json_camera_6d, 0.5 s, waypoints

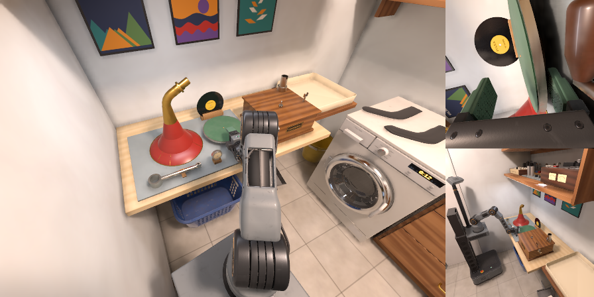R 39 -67 971, -36 -55 75, 6 79 61, 75. Base. Camera 714, 0 -69 -72
{"arm": {"position": [0.039, -0.067, 0.971], "rotation": [0.929, -0.268, 0.255, 0.061, 0.791, 0.609], "gripper": 0.075}, "base": [0.000, 0.000, 0.000]}

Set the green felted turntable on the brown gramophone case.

{"arm": {"position": [0.038, -0.069, 0.974], "rotation": [0.930, -0.266, 0.254, 0.060, 0.791, 0.608], "gripper": 0.035}, "base": [0.000, 0.000, 0.000]}
